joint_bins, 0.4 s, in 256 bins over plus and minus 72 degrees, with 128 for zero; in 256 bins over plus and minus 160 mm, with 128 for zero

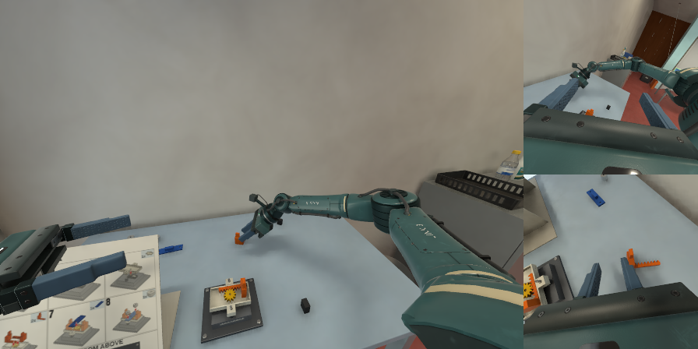R joints 81 52 -101 76 -54 36 -54, 606 -236 892, 41 58 -70, 82 -57 0, 36. L joints 38 38 -20 121 -70 57 -25, 400 49 1164, 9 -99 -7, -99 -9 12, 110. Torso joints 394. Base. Camera 111 -44 1359, 81 -44 -39, -48 -88 0

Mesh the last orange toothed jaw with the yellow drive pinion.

124 118 132 109 132 131 123 84 128 128 128 128 128 128 128 255 128 128 128 128
